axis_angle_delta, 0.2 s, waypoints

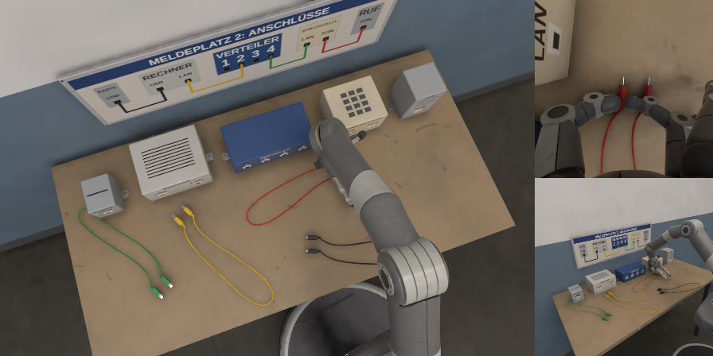R 639 -180 826, -11 -24 -97, -99 -2 12, 4, tips 0 -17 158, 30 120 161, 0 11 160, -30 120 161. Base. Camera 446 185 2025, 21 -12 -97, -46 -89 1

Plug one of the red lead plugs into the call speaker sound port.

position: 0.0 0.0 0.5; rotation: -0.25 -0.94 0.22 0.1; gripper: 0.0; thumb: 0.0 0.5 -0.2; index: 0.0 -0.5 0.4; middle: 0.0 -0.8 -0.4; ring: 0.0 -0.5 0.4
base: 0.0 0.0 0.0
